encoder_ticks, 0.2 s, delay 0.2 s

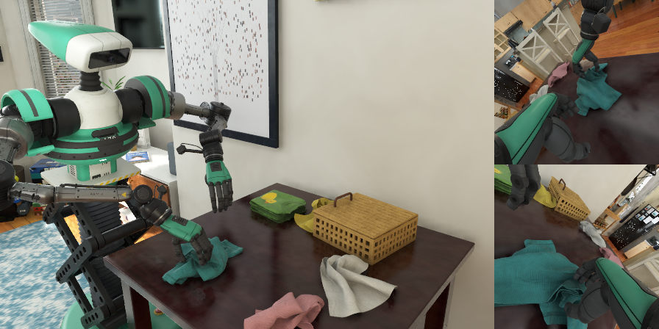R joints 81 39 -94 102 42 -43 46, 539 -24 784, 8 5 -100, 81 57 9, 45, tips 15 17 124, 21 77 125, 4 77 125, -13 77 122, -28 80 109. L joints 36 72 -43 133 53 -52 23, 429 167 843, 5 -3 -100, -82 58 -6, 60, tips 15 -9 124, 21 -85 125, 4 -84 125, -13 -85 121, -28 -87 109. Torso joints 210. Camera 1264 -603 1352, -63 71 -32, 75 66 -3
2965,2494,974,3209,2522,1553,2571,45,15,17,124,21,77,125,4,77,125,-13,77,122,-28,80,109,2459,2869,1556,3562,2653,1456,2314,60,15,-9,124,21,-85,125,4,-84,125,-13,-85,121,-28,-87,109,210

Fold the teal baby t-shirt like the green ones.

2990,2509,988,3240,2554,1526,2560,45,15,16,124,21,77,125,4,77,125,-13,78,122,-28,80,109,2459,2869,1556,3562,2653,1456,2314,60,15,-8,124,21,-85,125,3,-85,125,-12,-85,122,-28,-87,109,210
